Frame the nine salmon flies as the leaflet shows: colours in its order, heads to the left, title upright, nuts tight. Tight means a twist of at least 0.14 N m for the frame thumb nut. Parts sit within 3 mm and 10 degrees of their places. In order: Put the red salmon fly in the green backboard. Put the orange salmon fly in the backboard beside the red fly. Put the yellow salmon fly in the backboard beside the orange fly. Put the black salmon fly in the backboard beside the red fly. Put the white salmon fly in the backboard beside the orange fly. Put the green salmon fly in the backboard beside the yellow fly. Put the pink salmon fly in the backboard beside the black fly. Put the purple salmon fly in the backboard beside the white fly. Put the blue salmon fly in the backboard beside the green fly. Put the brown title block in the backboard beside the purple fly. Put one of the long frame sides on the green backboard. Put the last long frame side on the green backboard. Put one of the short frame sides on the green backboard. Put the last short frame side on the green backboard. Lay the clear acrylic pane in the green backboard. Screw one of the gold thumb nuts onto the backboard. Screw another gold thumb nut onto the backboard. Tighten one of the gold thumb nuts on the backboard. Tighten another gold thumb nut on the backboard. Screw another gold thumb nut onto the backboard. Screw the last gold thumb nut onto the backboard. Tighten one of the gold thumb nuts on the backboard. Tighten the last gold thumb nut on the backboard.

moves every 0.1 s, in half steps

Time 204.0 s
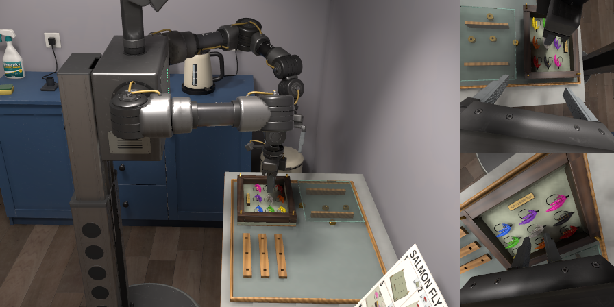C529 R538741625500600500523500597027e533646570 L549723661490590457403500523110e516640734

R506496495500504500500 L507500499503498500500
R512494490500512500500 L516500500507496499500
R527490480500522500500 L533500499514494498500
R538490468500534500540 L548504499519490497470
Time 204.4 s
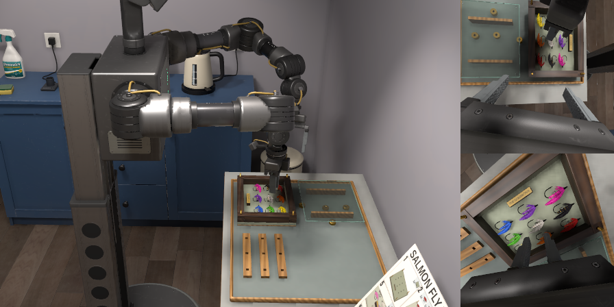C529 R541740622500600500533500594027e533645569 L554723661491592462402499520110e518639731

R558492454500546500540 L571514498526486497500
R570498444500558500540 L584528497533482496500
R582500436500568500540 L592550498539480496500
R590500430500576500535 L591574499540480495500
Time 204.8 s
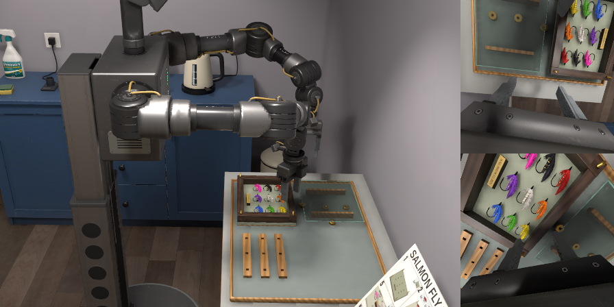C529 R553739613500600500563500578060e534646561 L568728661496598479401498510080e526638712

R593500424500578500500e501500470 L578586500535482495500
R593500427502578499500e500494479 L562586500527486495500
R587500432500574497500e504498492 L544566502517490496500
R579502442500568497500 L527544501512494495500
